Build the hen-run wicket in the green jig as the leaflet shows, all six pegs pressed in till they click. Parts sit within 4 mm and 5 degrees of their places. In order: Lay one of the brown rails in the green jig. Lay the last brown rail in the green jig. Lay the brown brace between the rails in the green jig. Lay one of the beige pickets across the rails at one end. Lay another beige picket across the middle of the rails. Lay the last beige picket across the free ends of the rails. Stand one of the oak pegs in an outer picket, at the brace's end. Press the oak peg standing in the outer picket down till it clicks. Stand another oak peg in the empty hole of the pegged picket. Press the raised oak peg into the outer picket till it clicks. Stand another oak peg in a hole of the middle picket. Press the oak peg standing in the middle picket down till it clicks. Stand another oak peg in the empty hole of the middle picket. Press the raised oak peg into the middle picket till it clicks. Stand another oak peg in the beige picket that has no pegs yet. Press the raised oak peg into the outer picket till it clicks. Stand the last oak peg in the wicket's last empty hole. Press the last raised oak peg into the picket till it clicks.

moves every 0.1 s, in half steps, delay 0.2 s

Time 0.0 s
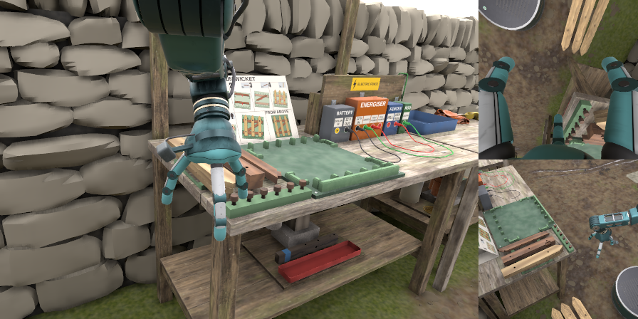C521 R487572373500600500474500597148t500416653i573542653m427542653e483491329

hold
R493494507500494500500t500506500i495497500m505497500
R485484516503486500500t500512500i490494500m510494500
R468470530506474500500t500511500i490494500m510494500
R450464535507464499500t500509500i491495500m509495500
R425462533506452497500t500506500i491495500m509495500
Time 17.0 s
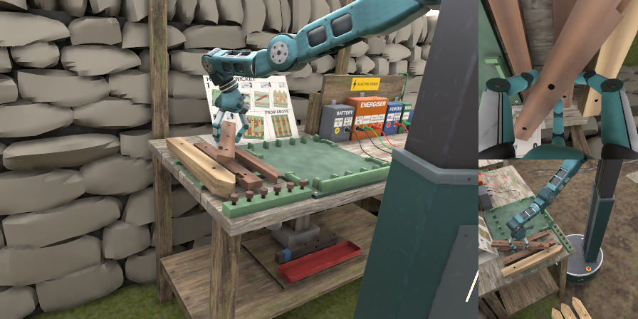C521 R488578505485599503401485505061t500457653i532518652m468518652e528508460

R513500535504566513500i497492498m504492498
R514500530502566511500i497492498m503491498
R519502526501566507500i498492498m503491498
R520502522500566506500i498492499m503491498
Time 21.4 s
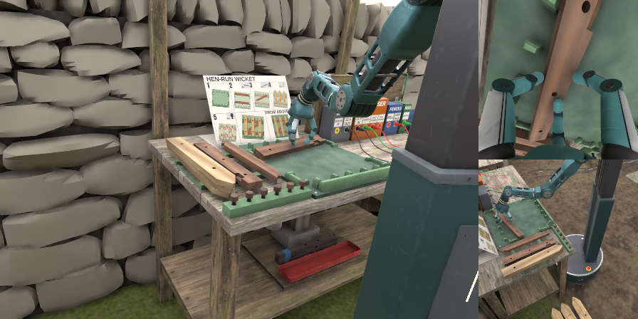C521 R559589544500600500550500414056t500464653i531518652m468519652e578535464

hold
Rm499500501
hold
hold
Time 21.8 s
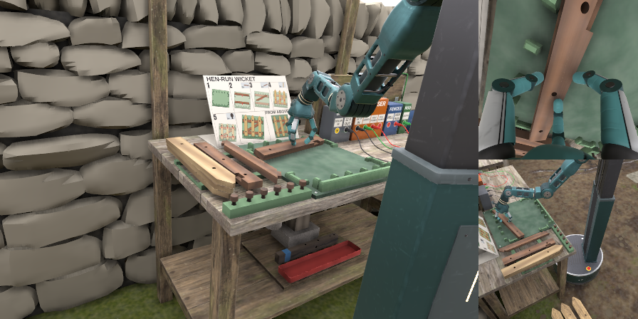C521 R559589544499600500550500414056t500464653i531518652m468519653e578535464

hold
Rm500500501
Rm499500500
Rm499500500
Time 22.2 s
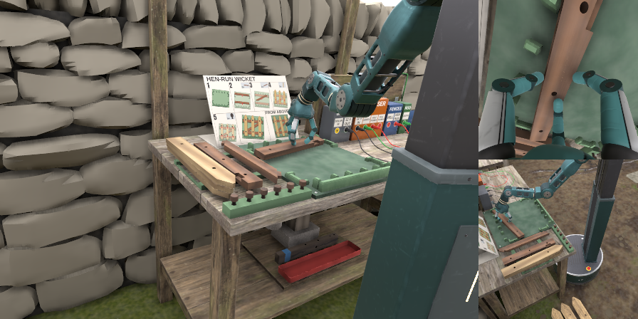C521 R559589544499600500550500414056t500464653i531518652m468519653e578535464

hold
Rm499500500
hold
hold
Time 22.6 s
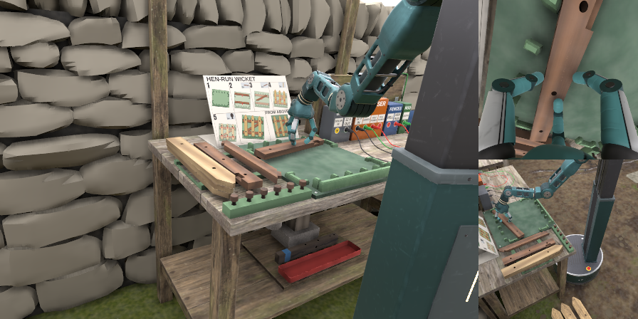C521 R559589544499600500550500414056t500464653i531518652m468518652e578535464

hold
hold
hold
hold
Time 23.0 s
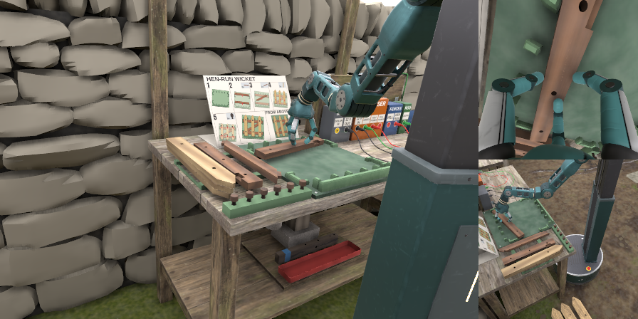C521 R559589544499600500550500414055t500464653i531518652m469518652e578535464

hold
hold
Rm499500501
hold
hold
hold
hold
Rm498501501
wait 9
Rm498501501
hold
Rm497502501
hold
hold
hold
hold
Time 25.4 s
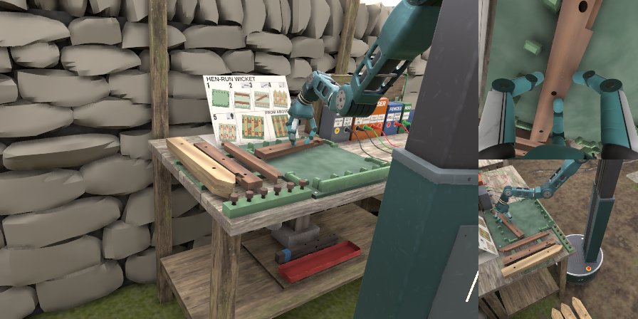C521 R559589544499600500550500414056t500464653i531518652m468518652e578535464

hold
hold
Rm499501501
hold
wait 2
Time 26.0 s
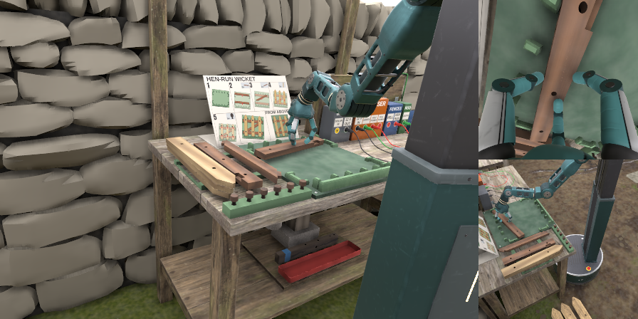C521 R559589544499600500550500414056t500464653i531518652m468519653e578535464

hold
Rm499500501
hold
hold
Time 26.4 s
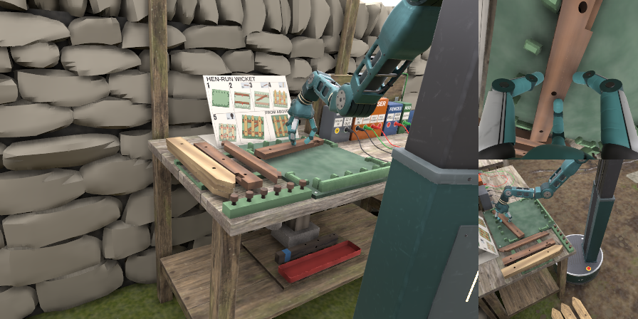C521 R559589544499600500550500414056t500464653i531518652m468518653e578535464

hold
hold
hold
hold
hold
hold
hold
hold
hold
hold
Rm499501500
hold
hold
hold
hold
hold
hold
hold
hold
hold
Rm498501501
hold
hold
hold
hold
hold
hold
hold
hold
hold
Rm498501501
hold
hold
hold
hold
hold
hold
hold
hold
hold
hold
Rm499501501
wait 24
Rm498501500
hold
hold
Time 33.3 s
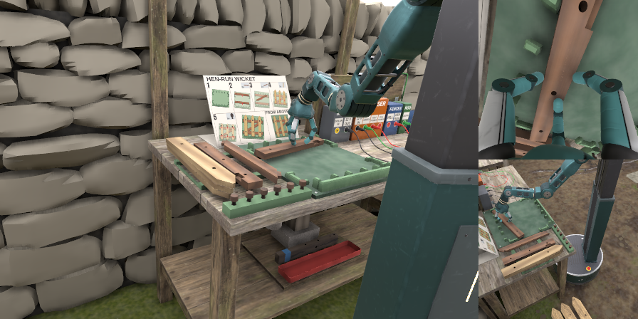C521 R559589544499600500550500414056t500464653i531518652m468518652e578535464

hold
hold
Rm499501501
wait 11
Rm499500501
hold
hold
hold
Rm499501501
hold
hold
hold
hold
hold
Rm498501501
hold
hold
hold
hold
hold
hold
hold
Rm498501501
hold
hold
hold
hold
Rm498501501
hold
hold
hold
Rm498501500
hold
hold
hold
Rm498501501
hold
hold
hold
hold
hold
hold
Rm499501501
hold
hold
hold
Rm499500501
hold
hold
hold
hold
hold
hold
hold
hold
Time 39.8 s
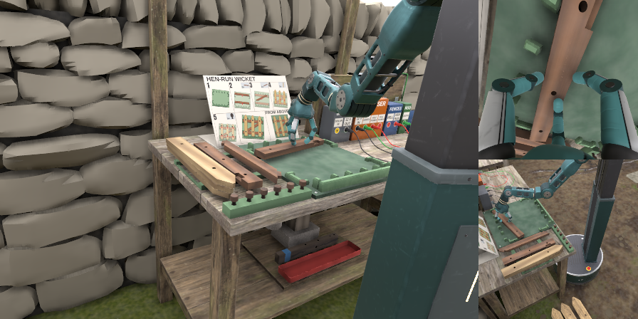C521 R559589544499600500550500414055t500464653i531518652m469518652e578535464

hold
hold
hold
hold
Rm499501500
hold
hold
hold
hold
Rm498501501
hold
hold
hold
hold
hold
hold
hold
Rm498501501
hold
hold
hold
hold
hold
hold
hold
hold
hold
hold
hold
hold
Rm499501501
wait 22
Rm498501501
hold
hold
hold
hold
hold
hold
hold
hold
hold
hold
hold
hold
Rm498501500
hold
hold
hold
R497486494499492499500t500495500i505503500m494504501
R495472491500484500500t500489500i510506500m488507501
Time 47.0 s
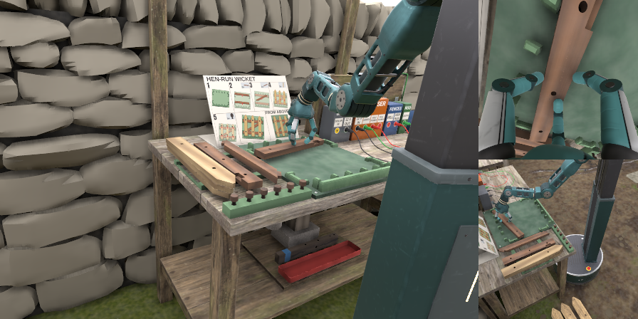C521 R559589544499600500550500414056t500464653i531518652m468518652e578535464

R491472481504472502500t500487500i511507500m488507500
R490488471504466504500m493504499
R491504473505472509500m498501499
R495512486507484513500
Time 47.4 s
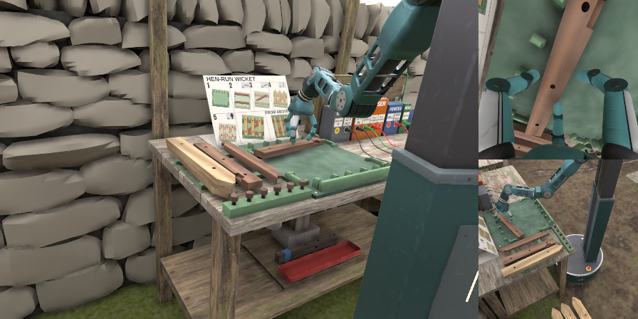C521 R558585542499600501559501419076t500454653i539523652m458524653e578536463

R499512493
hold
hold
hold
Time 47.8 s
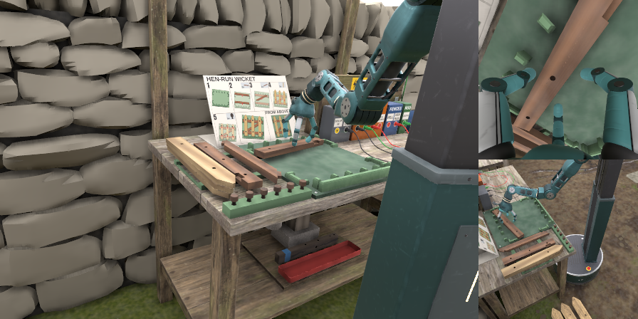C521 R556586539493600504569508428083t500450653i543525652m456525652e581540459

hold
R499502501496500498500
R497506503493500495500
R497514506492502494500
R496522504492502494500
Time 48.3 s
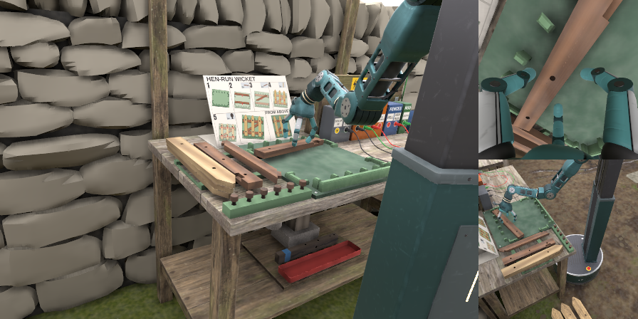C521 R556587539493600503569507428083t500450653i543525652m456525652e581539459

R499526501
R500524500t500503500i498499500m502499500
R501518499t500509500i493496500m507496500
R500512500t500512500i490494500m510494500
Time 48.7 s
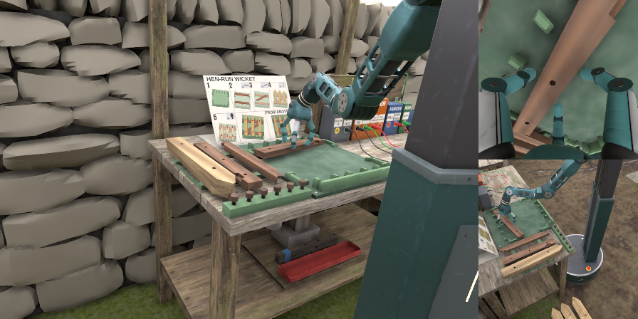C521 R556591539497600498569501427083t500450653i543525652m456525652e579537462

R500508500t500510500i490494500m510494500
Rt500502499i497499499m502499499
Rt500505498i494497498m505497498
Rt500510497i491494497m509495497
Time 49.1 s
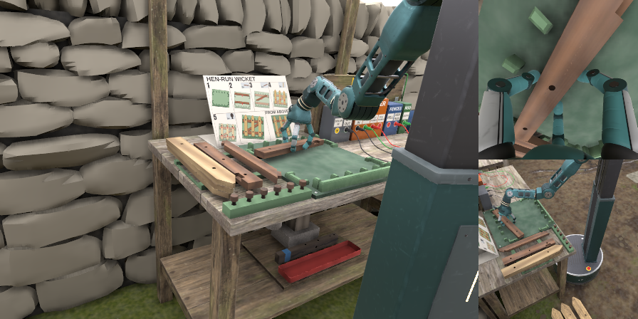C521 R556593539497600498569501427068t500458653i537521652m463521652e579537462

Rm509495498
Rt500513497i490494498m510494498
R499498501i491494498
R499488501t500512498m508494499
R499474501i493494499m507494499
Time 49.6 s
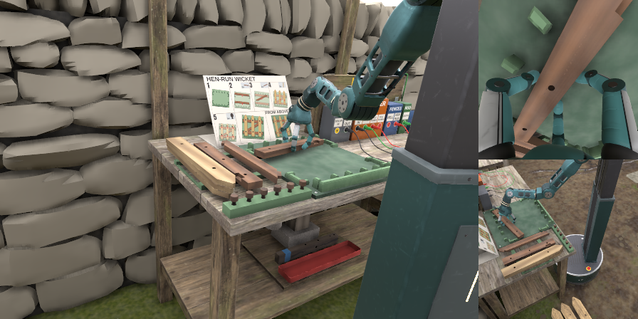C521 R556594539496600498569501427063t500458652i533519651m467519651e579537462

R501456501501500499500i493494499m506494499
R503440503503502497500i494494498m505495498
R505432509502510496500i494493497m505495498
R508438515502520496500i494493497m504494498
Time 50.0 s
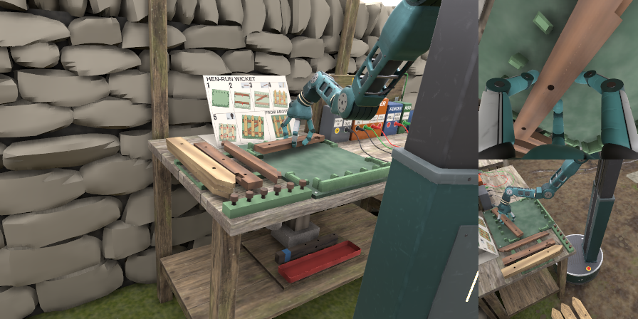C521 R556588539497600499568501427061t500457653i532519652m468518652e579537462

R510478520502528496500i495493498m504494498
R510520520501530499500i496493499m504494499
R508548512500522500500i492495498m508495498
R504552504
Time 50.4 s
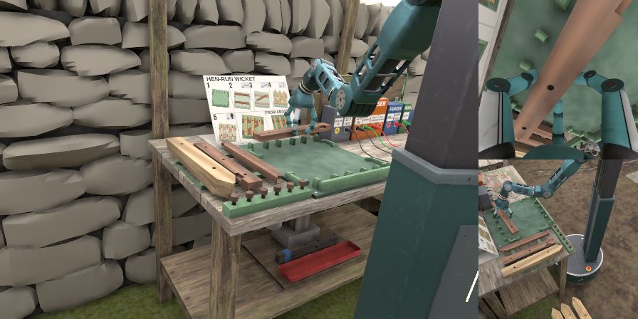C521 R558579542499600500559500419061t500457653i532518651m468518651e578535464

R501544499
R500530500
R500514500
hold
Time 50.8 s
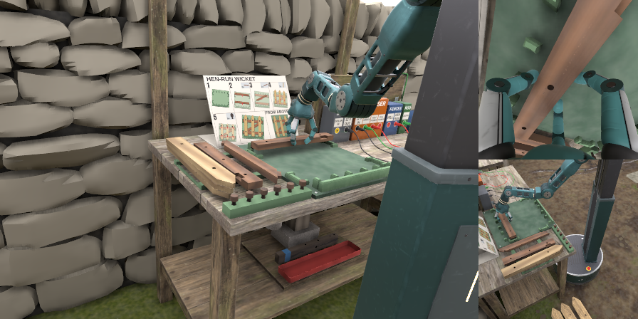C521 R559589544500600500551500414060t500456653i531518651m469518651e578536463

hold
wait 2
R501500499501500501500
R503504497503500503500
R503508497
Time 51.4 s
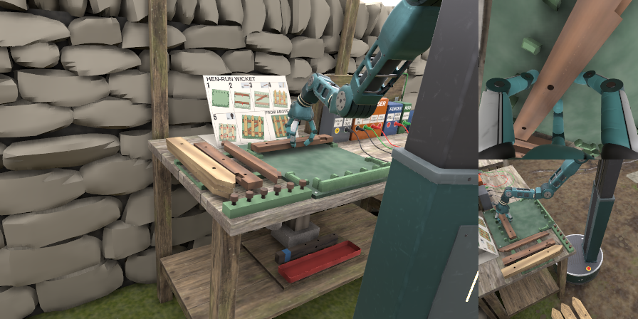C521 R559591544500600500551500414060t500456653i531518651m469518651e578536463

R501512499
R501514499
R500514500
R500512500
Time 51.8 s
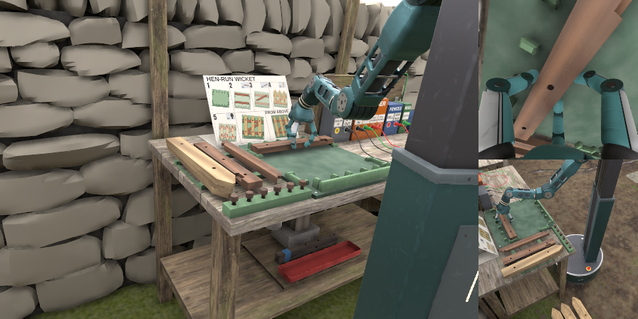C521 R559592543498600501551502414060t500456653i531518651m469518651e579537462

R500508500
R500504500
hold
hold
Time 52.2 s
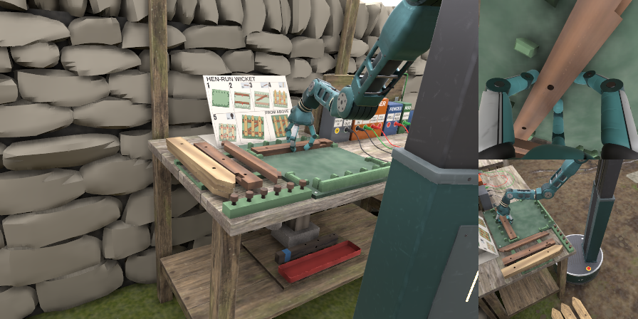C521 R559595544498600501551502414060t500456653i531518651m469518651e579537462

Rt500507499i496497499m503498499
Rt500501500i500500501m500500501
Rt500499500i501501500m499501500
R500500500t500499500i502501500m499501500
Rt500498500m498501500
Rt500498500i503502500m497502500
Rt500493499i510506500m490506500
Rt500496499i510506500m490506500
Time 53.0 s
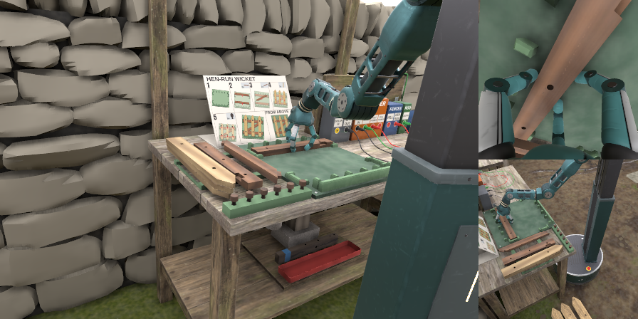C521 R559595543498600501551502414065t500454653i533519652m467519652e579537462

Rt500499500i507504501m493504501
Rt500502500
hold
R500498500
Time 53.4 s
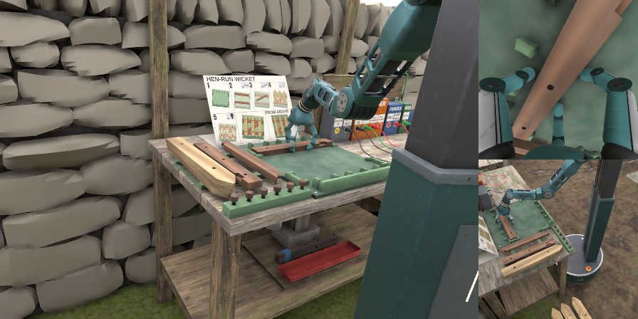C521 R559595544498600501551502414082t500449652i542524652m458524652e579537462

R499488499500496500500
R497474500501490499500
R487454495501478499500
R472436485500464497500
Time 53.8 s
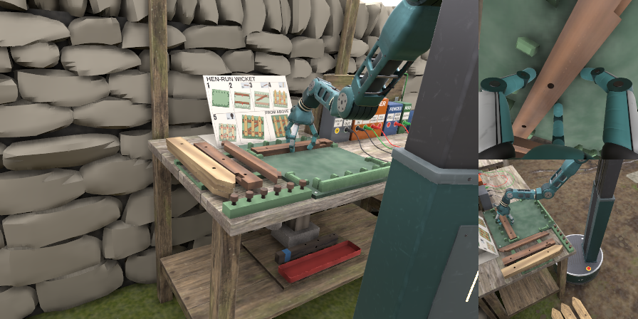C521 R559594543498600501553502415083t500450652i543525653m457525653e579537462

R446438468499452499500t500499500m499500500
R416458447499444499500
R396480430497438497500
R390494424497438497500
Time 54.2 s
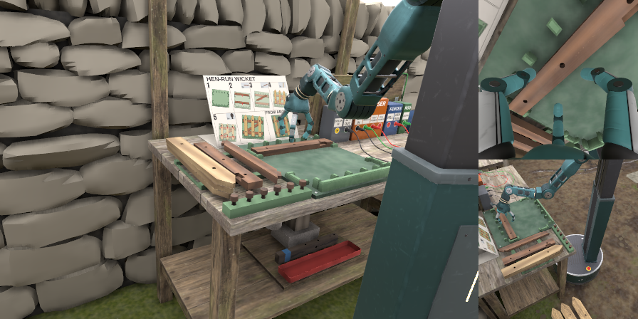C521 R551582539499600502574502432083t500450652i543525653m457525653e577536462

R389498423497438500500
R392502420497440500500
R393502419499440501500
R395502417499440501500
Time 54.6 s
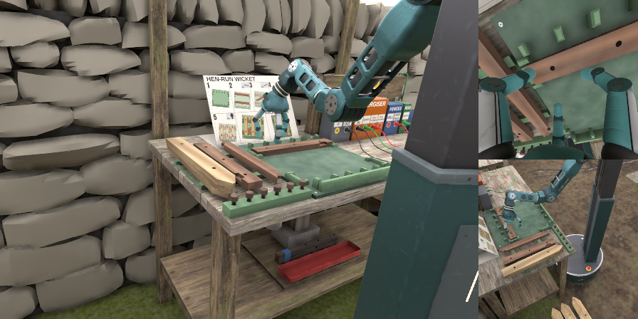C521 R532581526501600501594500465084t500449652i543525653m457525653e569538458

R398502415499440501500
R400502415499440501500
R409508418499442501500
R424516429499446501500
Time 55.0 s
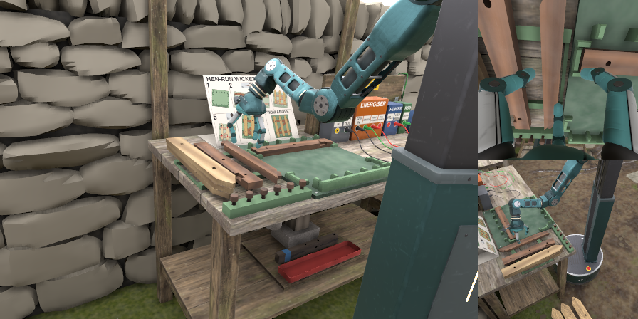C521 R507581506500600501599499513084t500449652i543525653m457525653e560538454

R447522445499456501500
R469526463499470501500
R487520482500482500500
R497510494
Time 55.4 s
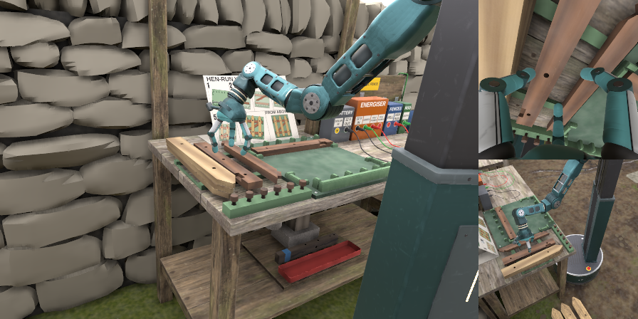C521 R493585493500600500588500547084t500449652i543525653m457525653e552536451

R500502500
hold
hold
hold
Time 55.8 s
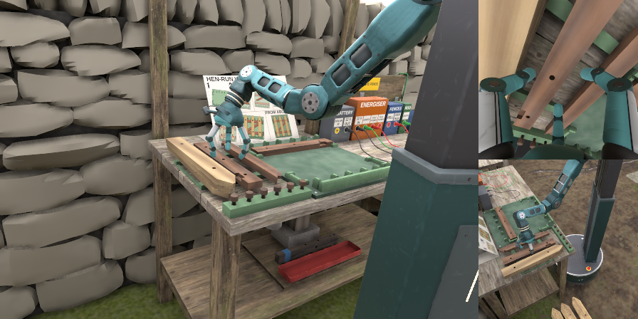C521 R492587492500600501586500551084t500449652i543525653m457525653e551536451

R500506500
R500514500499500501500
R500526500
R500530503t500503500i498499500m502499500
R500528500t500508500i493496500m507496500
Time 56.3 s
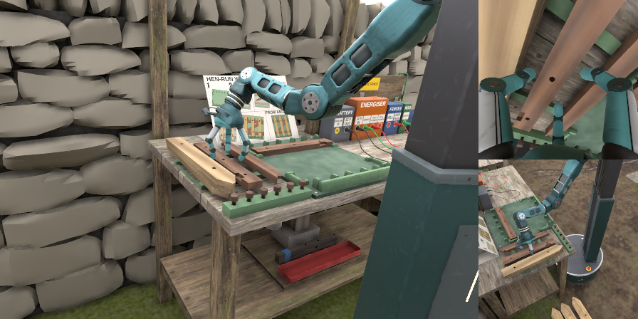C521 R492589492500600500586500551084t500449652i543525653m457525653e551536451

R500518500t500512500i490494500m510494500
R500510500t500508500i494496500m507496500
Rt500501499i498499499m502499499
Rt500504499i494497498m505497498
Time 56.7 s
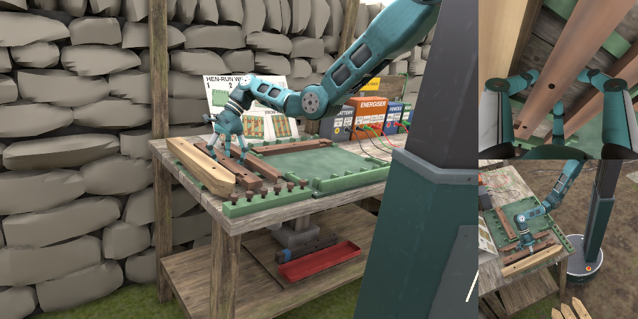C521 R492594492499600500586501551068t500457653i536521653m464521653e551536451

Rt500508498i490494497m509495497
Ri492495498
Rt500513498i490494498m510494498
R499496499i491494498m508495498
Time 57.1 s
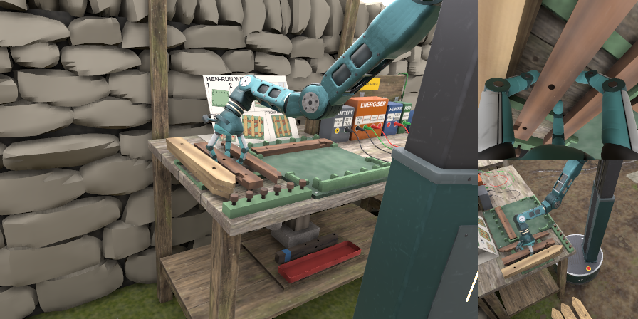C521 R492594492499600500586501551063t500457652i533519651m467519651e551536451

R500482497501502501500i492494498m507495499
R504462499503506503500i493495498m506495498
R523440501504514502500i491495498m509495498
R549430504504526502500
R587442510500540500500
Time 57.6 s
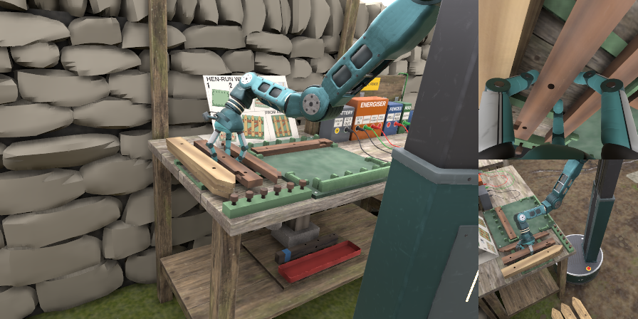C521 R492592492499600500586501550061t500456653i531518651m468518651e552537450

R617466512496552498500
R632484514496558498500
R635494512496560498500
R636498509499560499500
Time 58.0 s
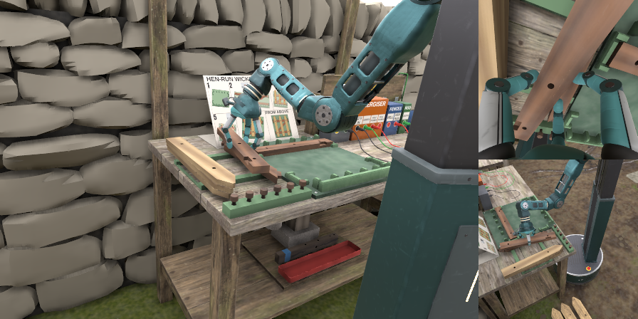C521 R508580493499600502597501526059t500456653i530517652m469518651e562543446

R634498505499560499500i494496498m507495498
R636498503499560499500
R637498502499560499500
R637498499501560499500i494495498m506495498
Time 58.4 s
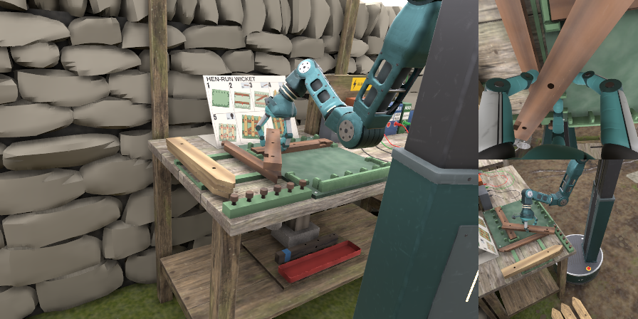C521 R536579495499600500599501484059t500456653i530517652m470518651e576550437

R636500498503562497500i494495498m506495498
R635506496503562497500i494495498m506495498
R632514493502560496500i494495498m506494498
R609532492502552496500i494495498m506494498
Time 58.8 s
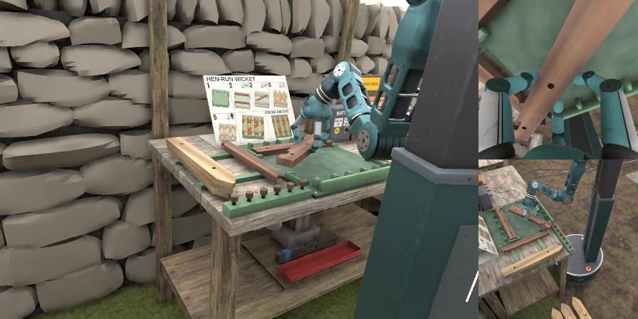C521 R563579494499600501583501444059t500456653i530517652m470518651e585553427

R584548491500542497500i494495498m506494498
R551550494499526499500i494495498m506494498
R527542497499514501500i494495498m506494498
R510524499500506500500i495494498m506494498
